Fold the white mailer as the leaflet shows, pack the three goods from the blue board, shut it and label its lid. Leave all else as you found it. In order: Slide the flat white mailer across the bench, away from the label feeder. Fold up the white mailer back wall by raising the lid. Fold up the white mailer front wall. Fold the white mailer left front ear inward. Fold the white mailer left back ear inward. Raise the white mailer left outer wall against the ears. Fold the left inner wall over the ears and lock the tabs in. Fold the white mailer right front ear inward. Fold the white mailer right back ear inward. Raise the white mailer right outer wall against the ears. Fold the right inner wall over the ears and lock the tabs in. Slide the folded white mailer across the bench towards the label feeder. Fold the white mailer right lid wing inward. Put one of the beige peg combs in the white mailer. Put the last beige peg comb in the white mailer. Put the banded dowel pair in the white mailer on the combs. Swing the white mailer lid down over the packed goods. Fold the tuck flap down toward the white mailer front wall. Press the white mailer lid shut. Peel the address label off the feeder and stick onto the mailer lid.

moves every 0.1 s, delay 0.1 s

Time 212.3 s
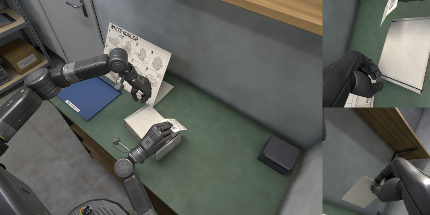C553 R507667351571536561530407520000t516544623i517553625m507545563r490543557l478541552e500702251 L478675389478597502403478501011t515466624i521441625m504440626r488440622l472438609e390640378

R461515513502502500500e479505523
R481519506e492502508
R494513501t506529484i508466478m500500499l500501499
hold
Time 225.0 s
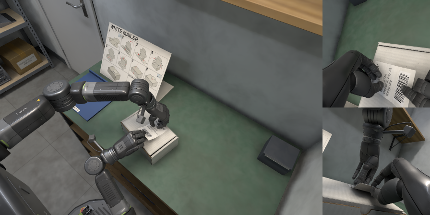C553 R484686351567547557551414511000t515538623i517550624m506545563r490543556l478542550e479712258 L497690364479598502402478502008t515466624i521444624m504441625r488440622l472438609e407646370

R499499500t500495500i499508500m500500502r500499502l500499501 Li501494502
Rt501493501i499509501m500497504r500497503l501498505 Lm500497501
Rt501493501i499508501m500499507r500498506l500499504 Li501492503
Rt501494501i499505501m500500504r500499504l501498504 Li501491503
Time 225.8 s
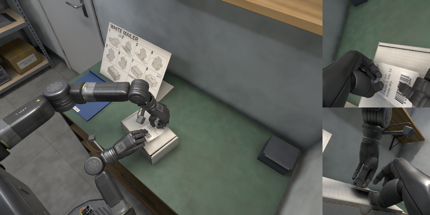C553 R484686351567547557550414511009t514528624i516561625m506543570r490540563l479539558e479712259 L497690365479598502402479502008t515466625i521445624m504441625r488440622l472438609e407646370

R498499498t503501500m500500502r500500502l500500501 L497510500i500487504m500496502
R496499497m500500502r500500502 Li500486503
R494498496t502502500m500500502 Li501485503
R500499501t501502500m500500502 L500499500500500500500i501484503
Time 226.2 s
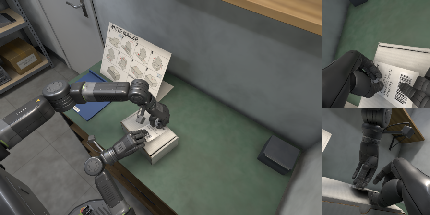C553 R484686351567547557550414511009t516528625i516561625m506543572r490540565l479539559e479713258 L497690364479598502402479502008t515466625i521445625m504441625r488440622l472438609e407646370

Rt501503499m500501502 Li501483504
Li501484503
Lm500502499
hold
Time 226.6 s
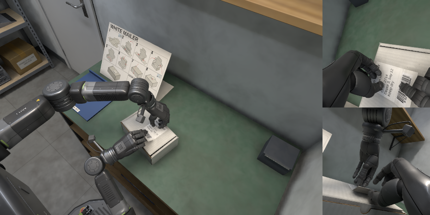C553 R484686351567547557550414511008t516530624i516561625m506544574r490540565l479539559e479713258 L497689365480598502402480502013t515466625i521438626m504438627r488440622l472438609e407646370

Rt500502500 Li500492502
L499500499t500504500i500489501m500497499r500496500l500496500
L498495499t500509500i500482500m500491500r500491500l500491500
R499499500 L496491499500500499500t500514500i500476498m500486500r500485500l500489500
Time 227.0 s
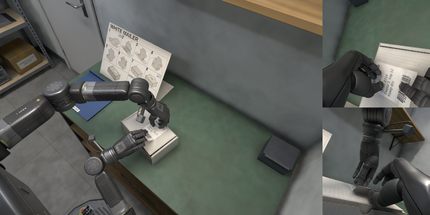C553 R484686351567547557550414511007t516531624i515561625m506544574r490540565l479539559e479713258 L497689365479598502402479502017t515468624i521434627m504438625r488439622l472436609e407646370

Rt499500500 L488491498500500496500t500513500i500479497m500488500r500487500l500488500
L480493497500500493500i500498499
Rt499499500 L474497497500501492500i500508501l500495500
R499499499 L474498498500501492500i500512501m500499500
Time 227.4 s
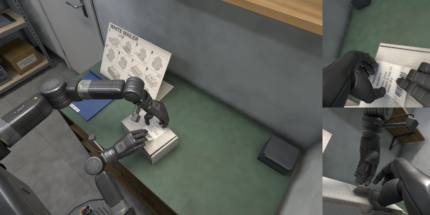C553 R484686351567547557551414511006t516532624i515561625m506544574r490540565l479539559e479713258 L494687364484599502401484502047t515481625i521412624m504425625r488425622l472424609e401646373

L475499497500500493500
L478501496500500493500
L486507494
L494513494
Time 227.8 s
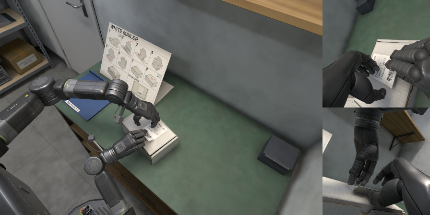C553 R484686351567547557551414511007t515531624i515561625m506544574r490540565l479539559e479713258 L484687363495600502400495502043t515482624i521424625m504424625r488424622l472422609e387650379

L499514495
L500512498
L499514499e499504500
L498517499i500498501e499504500
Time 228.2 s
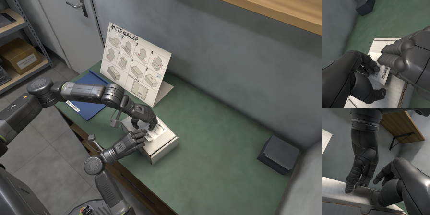C553 R484686351567547557550414511007t515531624i515561625m506544574r490540565l479539559e479712258 L483690362498600502400498503042t515483624i521426625m504424625r488424622l472422609e385653380

Rt500501500 Li500497501
hold
Lt501499500i501496501
hold
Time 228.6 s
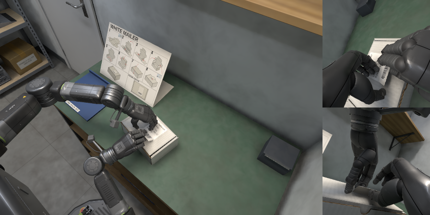C553 R483686351567547557550414511007t515531624i515561625m506544574r490540565l479539559e479713258 L483690362498600502400498503042t514483624i520426625m504424625r488424622l472422609e385652380

Li501495501
hold
Lt502499500i501495501
R503500501 Lt502499501
Li501494502
R503500501 L499517499
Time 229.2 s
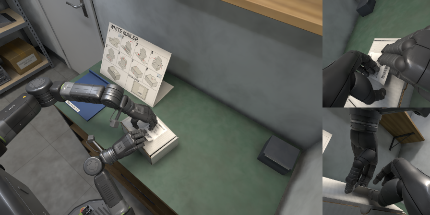C553 R483686351567547557550414511006t515531624i515561625m506544574r490540565l479539559e479713258 L483690362499600502400499503042t515482624i521426625m504424625r488424622l472422609e385652380

Li501494501
Li501493501
Lt502499500
R501500500 Li501492501
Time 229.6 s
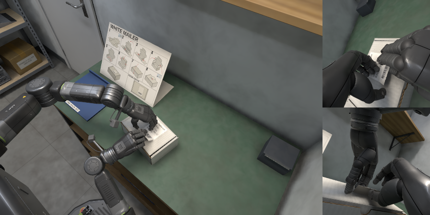C553 R484686351567547557550414511006t515531624i515561625m506544574r490540565l479539559e479713258 L483690362498600502400498503042t515482625i521426625m504424625r488424622l472422609e385652380

R498500497
R495499495
R494499494 Li502491501
R494499494
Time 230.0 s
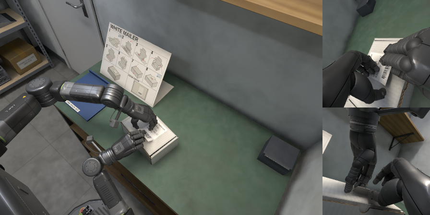C553 R482685350567547557550414511006t515531624i515561625m506544574r490540565l479539559e479713258 L483690362499600502400498503042t515482624i521426625m504424625r488424622l472422609e385652380

R494499494
R495499494 Li501491501
Li501490501
hold
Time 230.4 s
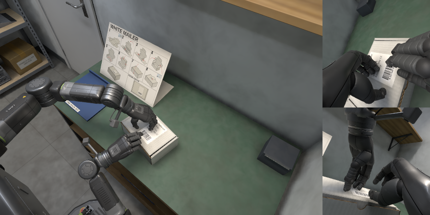C553 R479685347567547557550414511006t515531624i515561625m506544574r490540565l479539559e477714257 L483690362499600502400498502042t515482624i521426625m504424625r488424622l472422609e385652380

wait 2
Li501489501
hold
R503501501 Lt502500500
hold
Li501489501
R502500500 Li501488501
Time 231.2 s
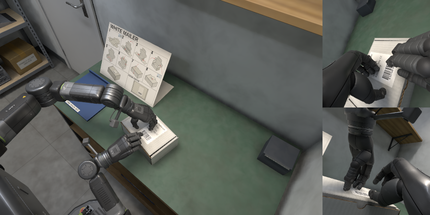C553 R479685347567547557550414511006t515531624i515561625m506544574r490540565l479539559e477714257 L483690362499600502400499503042t515482624i521425625m504424625r488424622l472422609e385652380

Lt501501500
R503500499t500498500i500502500
R512494489499499499500t500493500i500508500 L500510499
R524487477498498498500t500487500i500513500e526495477 L500502498
R534484468498497497500t500483500i499517500e536491466 L498495495500500504500t501501501i500488501
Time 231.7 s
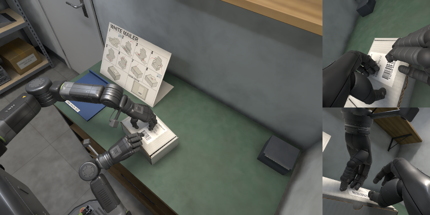C553 R482684345568547557549414512012t515528625i516566625m506544575r490540565l479539559e478714256 L483690362498600502400498503043t516482624i521424625m504424625r488424622l472422609e385652380

R537485467498497497500t500484500i499516500e537487461 L497489489501500505500t499500500
R538487468497497496500e536484457 L492487484501500506500i500501500
R538488470497496496500i500505500e536480455 L489490480501500507500i500509499
R540489472497496496500e535476453 L488497480500500507500i500510499
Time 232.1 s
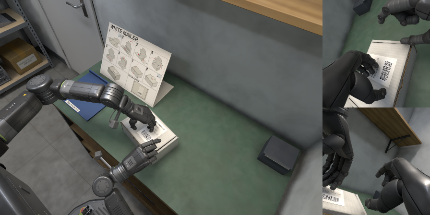C553 R497678332567546558545412518038t515510625i515583625m506544575r490540565l479539559e493709241 L481686358492600502400492503048t515482624i521415626m504424625r488424622l472422609e386649380

R542490473498497497500e534470451 L490500483500500507500i499507499
R544492475498497497500 L494505489
R545495477497497496500 L497509495
R544497484497497496500 L498513499i500501500
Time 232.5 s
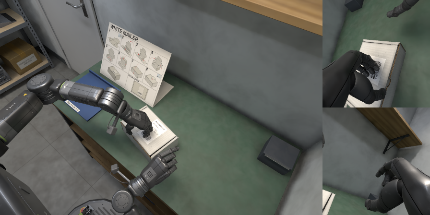C553 R515675322566545560540411523040t515509625i515584625m506544575r490540566l479539559e507697221 L477688352484599503401484503043t515482624i521424625m504424625r488424622l472422609e388647379

R542498491497497496500 L498514500
R536499503497497497500 L498513501
R529499513497497497500 L497512501
R517499515498498497500 L496512501i501497501
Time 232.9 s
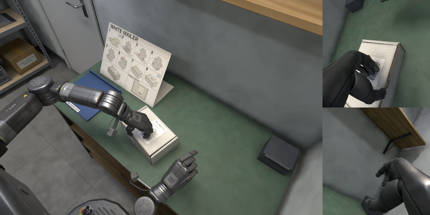C553 R530674320565544561534410528040t515509625i515584625m506544575r490540566l479539559e514684208 L478689352487599503401487502041t515482624i520427624m504426625r488424622l472422609e388649379

Li501496502m500498500
R500500503
Li501495502
hold
Li501494502
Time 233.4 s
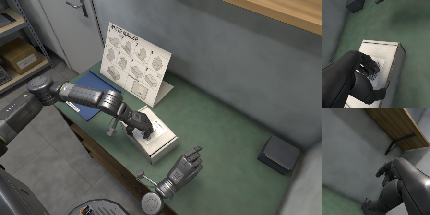C553 R534674323566544562532410530040t515509625i515584625m506544575r490540566l479539559e515683209 L478689352487599502401487502042t515482624i521427625m504424625r488424622l472422609e387649379

Li501493502
R498499501
R497499501 Li501492502
R497499502
Li501491501
Li501491501
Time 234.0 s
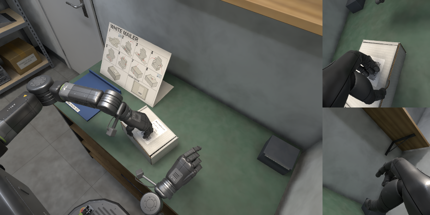C553 R533674323566544562532410530040t515509625i515584625m506544575r490540566l479539559e514684210 L478689352488599502401488502042t515482624i521427625m504424625r488424622l472422609e387649379

Li501490501
Lt500501500i501490501r500499500l500499500
L497506500t500506500i501483500m500494500r500494500l500494500
L497497500t500508500i501479500m500492500r500491500l500492500
L495484504t500507500i501478499
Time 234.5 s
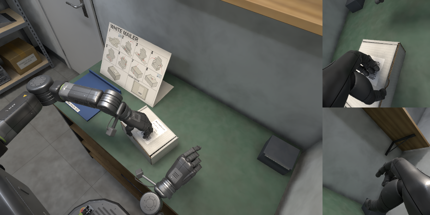C553 R533674323566544562532410530040t515509625i515584625m506544575r490540566l479539559e514684210 L477689352486599502401486502048t515485624i521423625m504421625r488421622l472418609e387649379

R500499500 L492470510i500483499l500497500
L483464520i499502500
L472468531i499510501
L464476541i499512500e465489509
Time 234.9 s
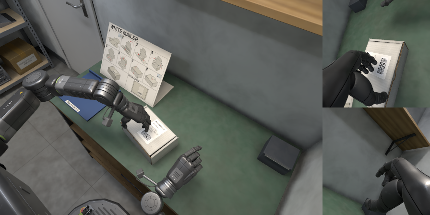C553 R533674323566544562532410530040t515509625i515584625m506544575r490540566l479539559e515684210 L473678357484599502401484502064t515490624i521406625m504416625r488415622l472413609e385645380

L462480547i500507500e461491508
L461483549e461494506
L461484549e463497504
L460484549e465497502
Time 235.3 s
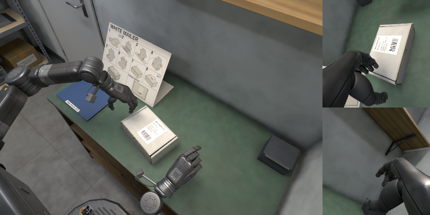C553 R533674323566544561532410530040t515509625i515584625m506544575r490540566l479539559e515684210 L458671376484599502401484503060t515491624i521415625m504416625r488415622l472413609e370641383

L461484548e468496500
L470487536
L484494518
hold
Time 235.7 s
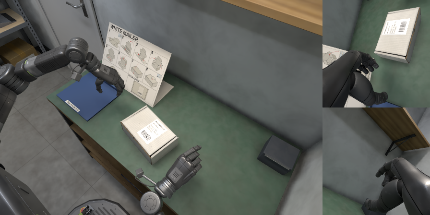C553 R533674323566544561532410530040t515509625i515584625m506544575r490540566l479539559e514683210 L445665392485599502401485503060t515491624i521415625m504416625r488415622l472413609e357640384

hold
hold
hold
hold
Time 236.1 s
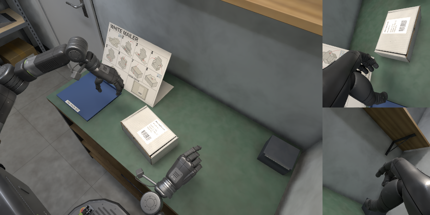C553 R533674323566544561532410530040t515509625i515584625m506544575r490540566l479539559e514683210 L445666393484599502401484503060t515491624i521415625m504416625r488415622l472413609e357640384

hold
hold
hold
hold
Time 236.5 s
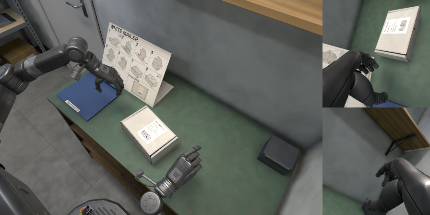C553 R533674323566544561532410530040t515509625i515584625m506544575r490540566l479539559e514683210 L445666393484599502401484503060t515491624i521415625m504416625r488415622l472413609e357640384

hold
hold
hold
hold
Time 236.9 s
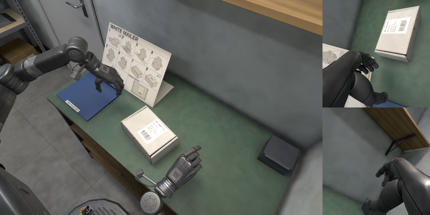C553 R533674323566544561532410530040t515509625i515584625m506544575r490540566l479539559e514683210 L445666393484599502401484503060t515491624i521415625m504416625r488415622l472413609e357640384

done
